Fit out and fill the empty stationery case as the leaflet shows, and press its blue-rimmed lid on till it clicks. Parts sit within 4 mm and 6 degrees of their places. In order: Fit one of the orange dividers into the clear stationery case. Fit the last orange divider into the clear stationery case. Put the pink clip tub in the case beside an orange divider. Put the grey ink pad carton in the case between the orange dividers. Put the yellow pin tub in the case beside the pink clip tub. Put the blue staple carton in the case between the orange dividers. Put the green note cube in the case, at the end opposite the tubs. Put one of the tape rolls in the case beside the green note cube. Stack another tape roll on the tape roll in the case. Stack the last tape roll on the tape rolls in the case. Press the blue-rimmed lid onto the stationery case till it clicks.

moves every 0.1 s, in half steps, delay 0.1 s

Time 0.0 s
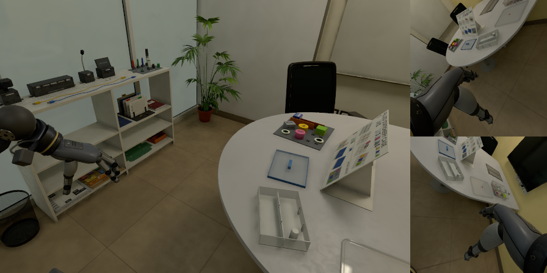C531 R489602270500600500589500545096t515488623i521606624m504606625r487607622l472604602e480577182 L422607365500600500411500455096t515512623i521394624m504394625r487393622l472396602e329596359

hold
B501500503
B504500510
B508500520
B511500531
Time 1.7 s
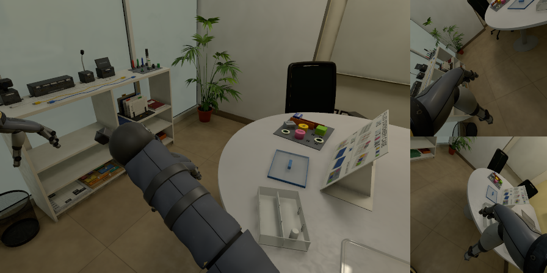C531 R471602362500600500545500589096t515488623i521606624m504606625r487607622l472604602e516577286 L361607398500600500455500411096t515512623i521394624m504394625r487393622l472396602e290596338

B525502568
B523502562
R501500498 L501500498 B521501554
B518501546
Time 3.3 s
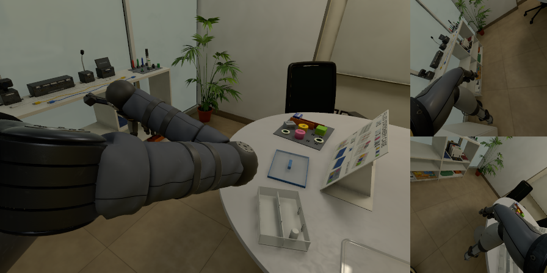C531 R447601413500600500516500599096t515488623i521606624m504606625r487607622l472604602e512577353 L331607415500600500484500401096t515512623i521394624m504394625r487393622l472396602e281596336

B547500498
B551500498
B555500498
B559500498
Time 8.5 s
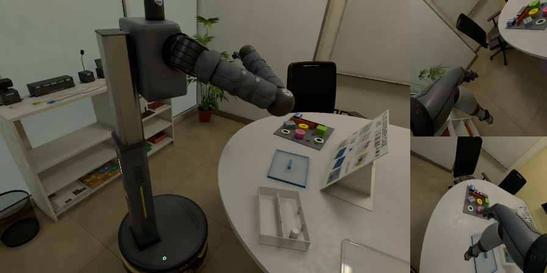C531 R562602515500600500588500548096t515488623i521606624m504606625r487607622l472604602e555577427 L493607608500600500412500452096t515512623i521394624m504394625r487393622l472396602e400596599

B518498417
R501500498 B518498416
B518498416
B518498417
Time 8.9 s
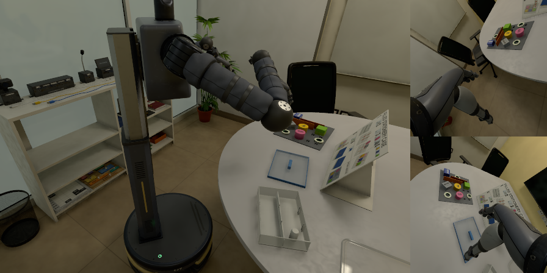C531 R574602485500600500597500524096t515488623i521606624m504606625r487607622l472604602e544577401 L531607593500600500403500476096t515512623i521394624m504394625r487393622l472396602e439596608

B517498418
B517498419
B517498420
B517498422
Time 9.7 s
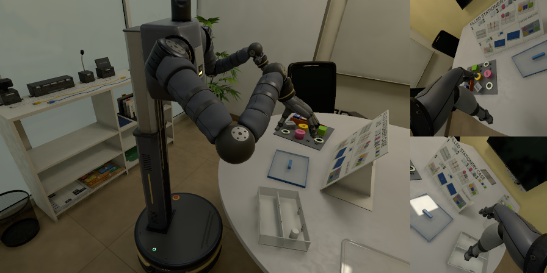C531 R573602425500600500597500475096t515488623i521606624m504606625r487607622l472604602e508577365 L586607541500600500403500525096t515512623i521394624m504394625r487393622l472396602e512596598

B513498435
B513498438
L498500501 B512498442
B511498446
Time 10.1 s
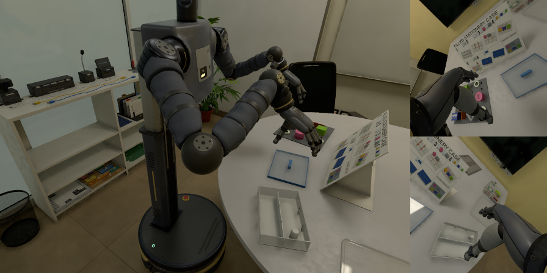C531 R565602403500600500590500457096t515488623i521606624m504606625r487607622l472604602e489577357 L600607514500600500410500543096t515512623i521394624m504394625r487393622l472396602e538596584

B510498450
R499498502 B509498454
B508498459
B508498463
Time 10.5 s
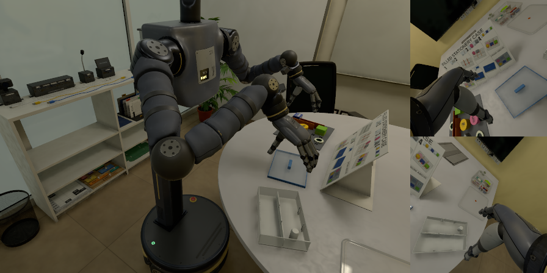C531 R556602388500600500583500444096t515488623i521606624m504606625r487607622l472604602e475577353 L606607492500600500417500556096t515512623i521394624m504394625r487393622l472396602e555596571

B507498467
R502500501 B505498473
L499500502 B504498478
B503498481
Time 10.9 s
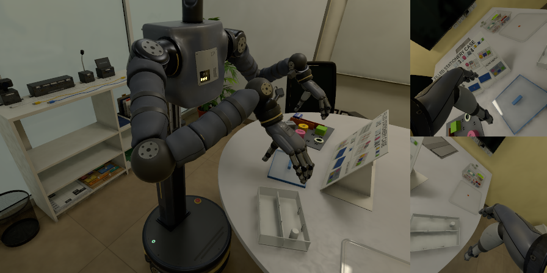C531 R551602379500600500578500438096t515488623i521606624m504606625r487607622l472604602e466577351 L609607479500600500422500562096t515512623i521394624m504394625r487393622l472396602e565596562

B502498486
R499500502 L499498502 B501498491
hold
hold
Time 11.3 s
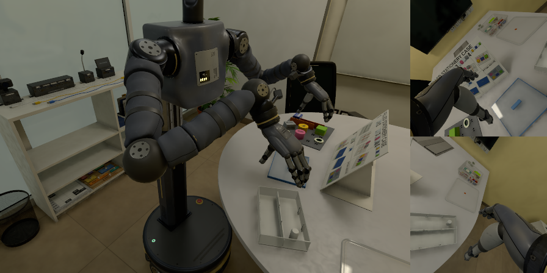C531 R548602377500600500577500436096t515488623i521606624m504606625r487607622l472604602e464577351 L609607476500600500423500564096t515512623i521394624m504394625r487393622l472396602e567596559

hold
B500500500
L499498496
L500496492501502498500
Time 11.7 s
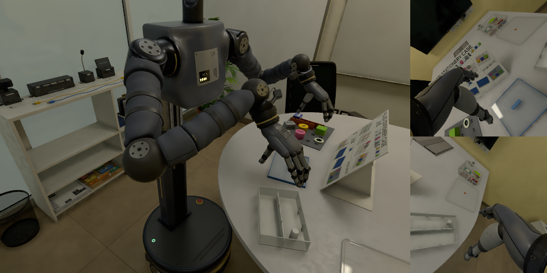C531 R548602377500600500577500436096t515488623i521606624m504606625r487607622l472604602e464577351 L609607475500600500423500564096t515512623i521394624m504394625r487393622l472396602e567596559

L502494488501504498500e515488498
L501492482501504496500e523480501
L501488477502504494500e528478498
L501488475502506494500e530474497
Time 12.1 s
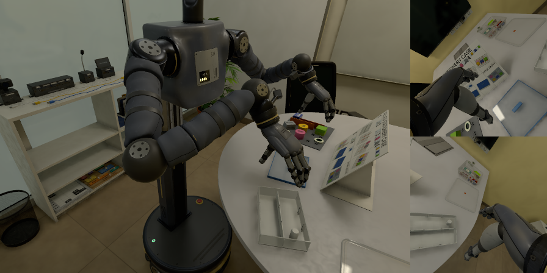C531 R548602377500600500577500436096t515488623i521606624m504606625r487607622l472604602e464577351 L610605472503600501425502567096t515512623i521394624m504394625r487393622l472396602e572592558

L501486475502506494500e532468497
L501486475502506492500e534462498
L503486478503506490500e535454500
L507488483505504491500e535448502
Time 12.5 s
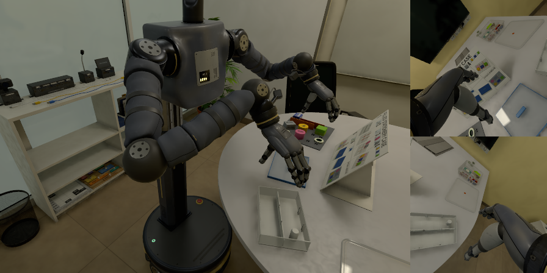C531 R548602377500600500577500436096t515488623i521606624m504606625r487607622l472604602e464577351 L610602466509600503429504570096t515512623i521394624m504394625r487393622l472396602e580584557

L510488488505502491500e532442504
L511490497507500492500e529438509
L515494507507498492500e523432515
L520496517507496492500e516430517
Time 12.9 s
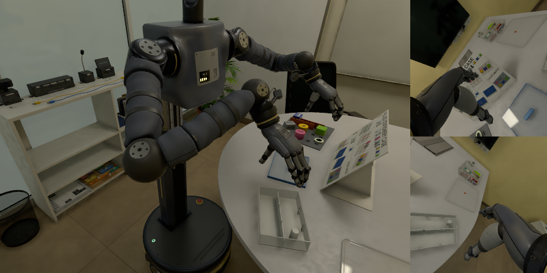C531 R548602377500600500577500436096t515488623i521606624m504606625r487607622l472604602e464577351 L613600466516598508429506570096t515512623i521394624m504394625r487393622l472396602e586570559

L525496528507492492500e506432521
L528496540507488492500e499432525
L530498551506484494500e491432529
L531500562506480495500e484438533
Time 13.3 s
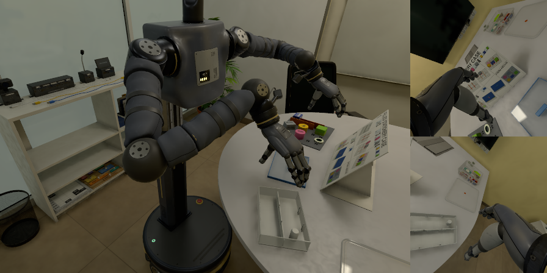C531 R548602377500600500577500436096t515488623i521606624m504606625r487607622l472604602e464577351 L620600474521597515424507564096t515512623i521394624m504394625r487393622l472396602e586555564

L529500569503478497500e475446534
L525502575501476498500e467452538
L522506580498474499500e463456539
Re502502501 L519508581496472501500e457468539
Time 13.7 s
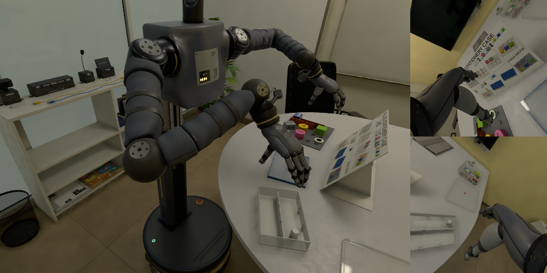C531 R548602377500600500577500436096t515488623i521606624m504606625r487607622l472604602e464577351 L626600491519596519413508549096t515512623i521394624m504394625r487393622l472396602e579544573

L513510581494470500500e455478539
L508514584491468501500e448486541
L498520577490472505500e450496535
L492522567490474505500e453504530
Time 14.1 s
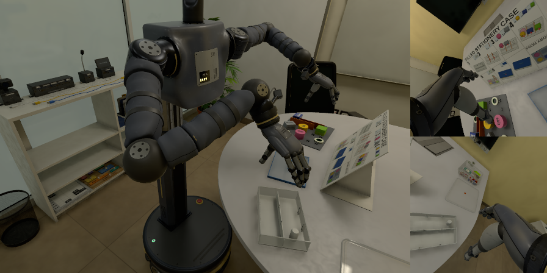C531 R548602377500600500577500436096t515488623i521606624m504606625r487607622l472604602e464577351 L627603508513598517404508528096t515512623i521394624m504394625r487393622l472396602e568541581

L491524558488476505500e454508528
L489524549488478505500e457512525
L488522540488480505500e463514520
L486524533488482505500e468512515
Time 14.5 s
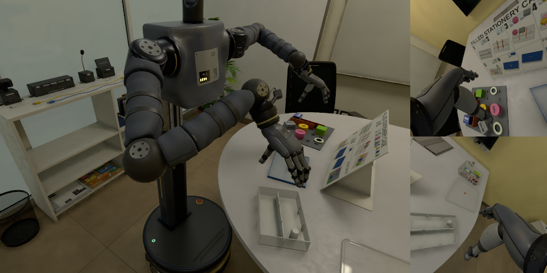C531 R548602377500600500577500436096t515488623i521606624m504606625r487607622l472604602e464577351 L625609519507599509401506511096t515512623i521394624m504394625r487393622l472396602e559543586

Re500500500 L486522525490484505500e471514512
L488518519492488506500e476516509
L490514514493490504500e481512507
L493510508495494503500e486508506
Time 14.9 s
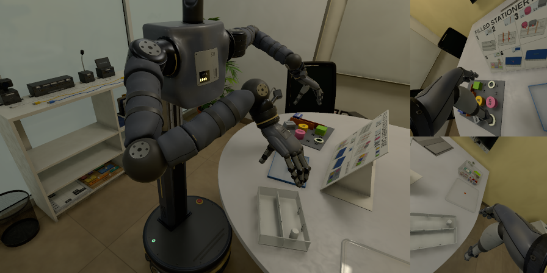C531 R548602377500600500577500436096t515488623i521606624m504606625r487607622l472604602e464577351 L622613523503600502400503500096t515512623i521394624m504394625r487393622l472396602e553546589

L495506503498498501500
hold
L500500500
hold
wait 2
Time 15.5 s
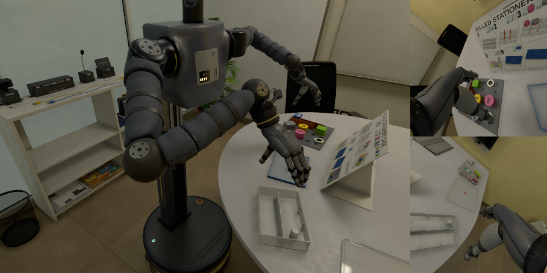C531 R548602377500600500577500436096t515488623i521606624m504606625r487607622l472604602e464577351 L622614524502600501400502499096t515512623i521394624m504394625r487393622l472396602e553546589

Lr500502501
Li501500500m501500500r500525500l501510505
Li502500500m502500500r501555484l504540505
Li502500500r502558458l507562483
Lr502536446l506550456
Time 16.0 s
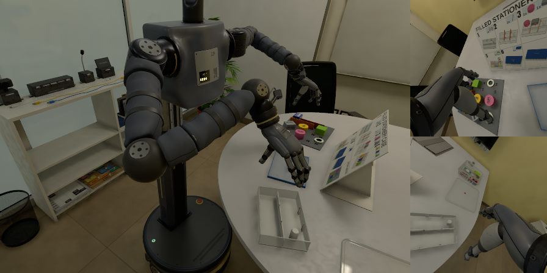C531 R548602377500600500577500436096t515488623i521606624m504606625r487607622l472604602e464577351 L622614524502600501400502499096t515512623i523395624m506394625r488449604l476439606e553546589

Lr501512464l503522457
Lr501501486l500502478
Lr500499497l501500494
R498500499 L499500502500498500500t500495501i500508501m500505500r500500498l500500495
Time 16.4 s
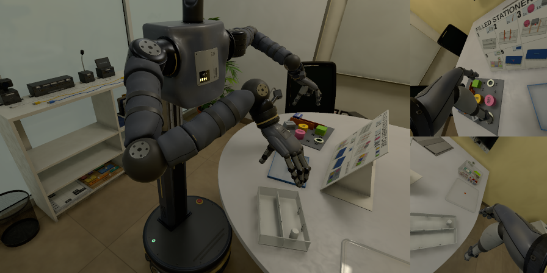C531 R548602377500600500577500436096t515488623i521606624m504606625r487607622l472604602e464577351 L622614524502600501400502499096t515512623i523394624m506394625r490460567l479462564e553546589

R493500496500498500500 L503500511500494500500t500488501i500515501m500512500
R488500492 L504500520500492500500t500488501i501514500m500512500
R486498492500498500500 L507500525501490498500t500487500i501511500m500512500
R484498491500496500500 L508500530501488498500t500488500i500512500m500512500
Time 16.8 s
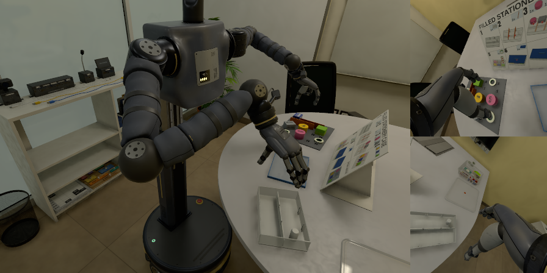C531 R546601376500600500577500437096t515488623i521606624m504606625r487607622l472604602e461576350 L623614527503600501400503493074t515498624i524411625m506407625r490460566l478461559e551546590

R484500491 L508500536500484500500t500487500i500513500m500512500
R483500488500496500500 L511500541500482500500t500488500i500512500m500512500
R477498487500496500500 L512502543501480498500t500489500i500512500m500512500
R474498484500494500500 L511502545501480498500t500490500i500512500m500512500
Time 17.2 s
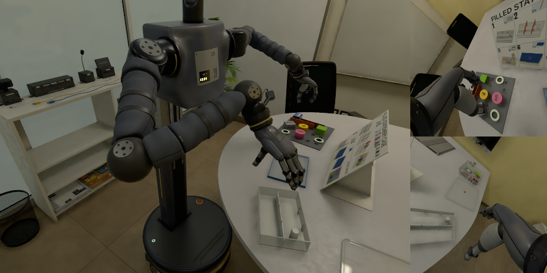C531 R543601374500600500579500439096t515488623i521606624m504606625r487607622l472604602e456576350 L625614535503600502402503482047t515485624i524425625m506421625r490460566l478461559e549546590

R472498483500494500500 L511500545500480500500t500491500i500511500m500512500e489506503
R470498481500494500500 L511500545500480500500t500490500i500505500m500511500e489508503
R470498481500494500500 L513502546501480498500t500490500i500504500m500505500
R470498482500494500500 L513502546501482498500t500496500m500504500
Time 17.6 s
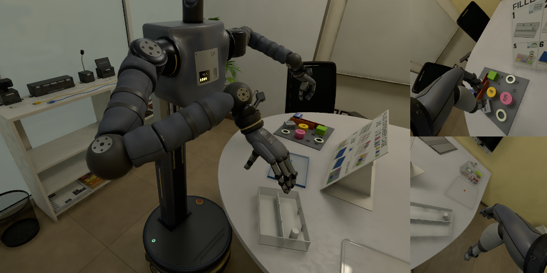C531 R536601369500600500582500443096t515488623i521606624m504606625r487607622l472604602e444572348 L628614546503600502406504465020t515471625i524437626m506437625r490460566l478461559e546547591

R470498482500494500500 L513500546501482498500t500499500i500501500m500501500
R470498481500494500500 L513500546500480500500t500496499i499503499m500504499r500500499
R470498481500492500500 L511502545500480500500t500499500i500501500m500501500r500499500
R470498481500492500500 L511502545501480498500t500496499i500502499m500502499
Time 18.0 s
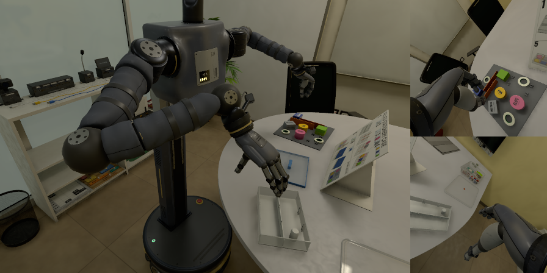C531 R530600366500600500585500447096t515488623i521606624m504606625r487607622l472604602e437569348 L631615555503600502412504454014t515468624i523440625m506439625r490460565l478461559e545547591

R468498482502494501500 L511500545502480499500t499500500i500499500m501499500r500500501e500506500
R470496482500494500500 L513500546501480498500e500506500
R472496483500494500500 L513500546500480500500t500501501e502508499
R472498483500494500500 L513502546500480500500e504502499
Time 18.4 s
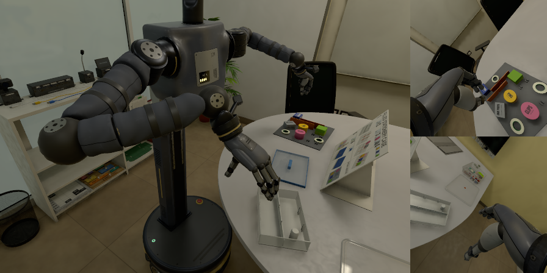C531 R522600361500600500588500452096t515488623i521606624m504606625r487607622l472604602e424563350 L634615567504600503421505439014t515468624i523439625m507439625r490460566l478461559e545548591

R472498483500494500500e462468509 L512504543501480498500e506500495
R474498484500496500500 L512506543502482499500e507502498
R477496485500496500500 L512508541501482498500
R483500488 L509514538500482500500
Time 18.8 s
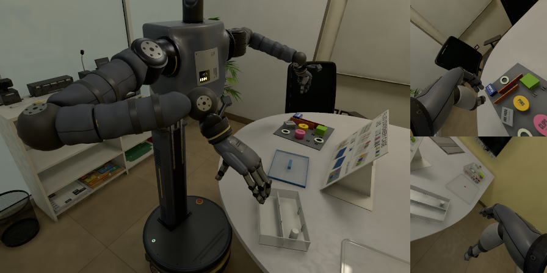C531 R517599358500600500589500455096t515488623i521606624m504606625r487607622l472604602e417558352 L637616575504600504429506430014t515468625i523439625m507439625r490460566l478461559e546548591

R486498490500498500500 L508516528500486500500
R488498492500496500500 L505518516501492498500
R488498492 L503518509501496498500
R488498492500498500500 L500516506500498500500
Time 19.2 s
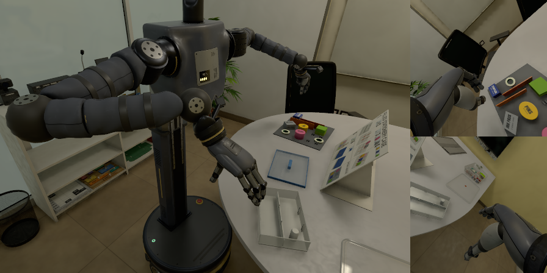C531 R514599356500600500590500457096t515488623i521606624m504606625r487607622l472604602e411554354 L638620581504600504436506423014t515468625i523439625m507439625r490460566l478461559e549549590

R493500496
L500502500
hold
R500500500
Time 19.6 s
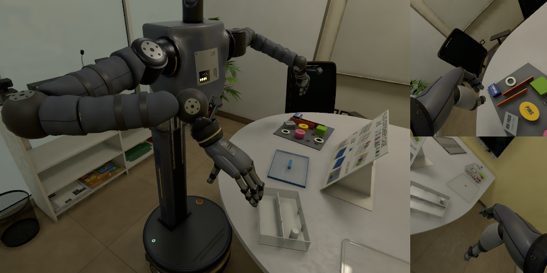C531 R513599356500600500591500458096t515488623i521606624m504606625r487607622l472604602e410553354 L638622581504600504436506423014t515468625i523439625m507439625r490460566l478461559e550549590

L500500500
R500508500e500508500 L499508502e500512500
R500522500e500522500 L499520502e500524500
R500534500e500534500 L500534500e502534501
R500544500e500542500 L501544498e502542499
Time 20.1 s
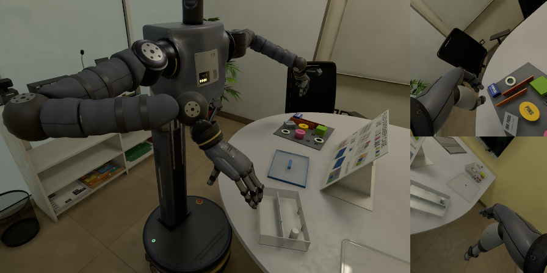C531 R513602356500600500591500458096t515488623i521606624m504606625r487607622l472604602e410557354 L638625581504600504436506423014t515468625i523439625m507439625r490460566l478461559e550553590

R500550500e500544500 L500550500e504544499
R500548500e500544500 L500548500e502542499
R500542500e500542500 L500542500e502542499
R499540502e500540500 L500538500e500540500
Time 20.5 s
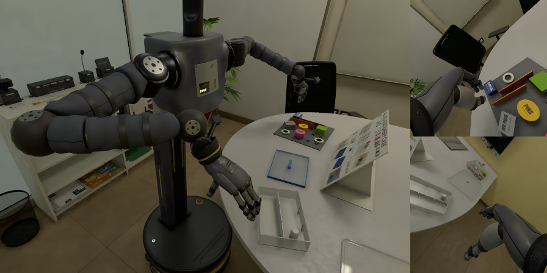C531 R513613356500600500591500458096t515488623i521606624m504606625r487607622l472604602e410567354 L638636581504600504436506423014t515468625i523439625m507439625r490460566l478461559e550562590

R500538500e500540500 L500540500e500540500
R500540500e500540500 L500542500e500542500
R500540500e500540500 L500540500e500540500
R500538500e500540500 L500538500e500538500
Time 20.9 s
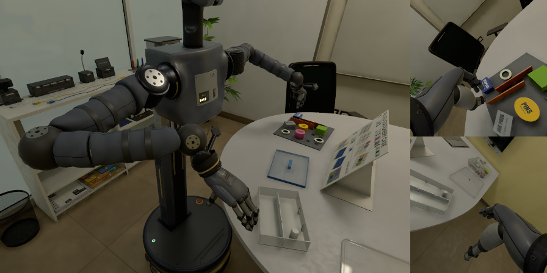C531 R513621356500600500591500458096t515488623i521606624m504606625r487607622l472604602e410574354 L638644581504600504436506423014t515468625i523439625m507439625r490460566l478461559e550569590

R500538500e500540500 L498538499e500540500
R500538500e500538500 L498538499e500540500
R500534500e500536500 L500534500e500538500
R500524500e500534500 L500524500e498536501
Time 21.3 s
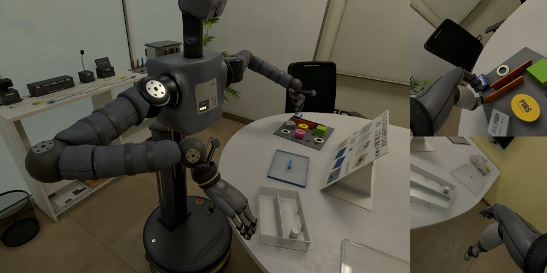C531 R513631356500600500591500458096t515488623i521606624m504606625r487607622l472604602e410584354 L638653581504600504436506423014t515468625i523439625m507439625r490460566l478461559e550580590

R498512499e500520500 Le498522501
hold
hold
hold
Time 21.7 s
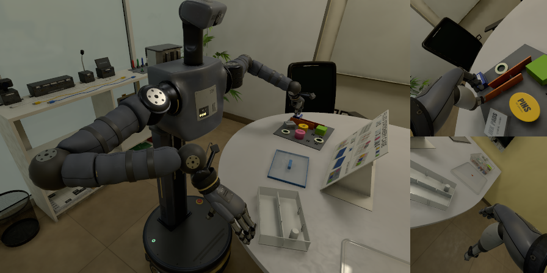C531 R513633355500600500591500458096t515488623i521606624m504606625r487607622l472604602e410587354 L638655581504600504436506423014t515468625i523439625m507439625r490460566l478461559e549583590

hold
L501514502502498501500
L500528506502496501500
L500534506
